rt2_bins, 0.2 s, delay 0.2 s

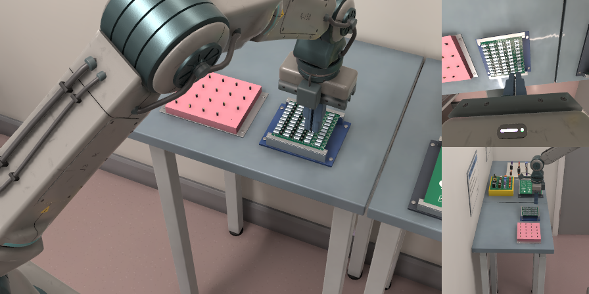R 608 -172 874, -1 1 -100, 11 -99 -1, 3. Camera -48 -481 1651, 52 40 -76, 56 -83 -5

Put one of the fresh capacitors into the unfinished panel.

0 128 128 127 128 128 128 254
